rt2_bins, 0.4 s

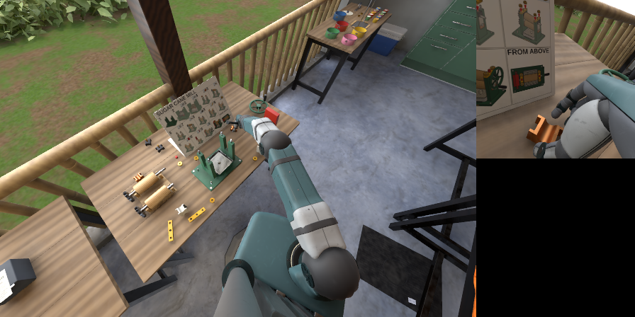R 622 532 791, -10 34 -93, 96 27 0, 26, tips 15 18 124, 16 75 125, 6 43 74. Base. Head 26 61. Camera -1 202 1626, 44 21 -87, 44 -90 0

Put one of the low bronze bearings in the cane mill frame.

0 128 129 116 128 128 128 186 128 128 128 128 128 128 128 128 128 128 128 128 128 128
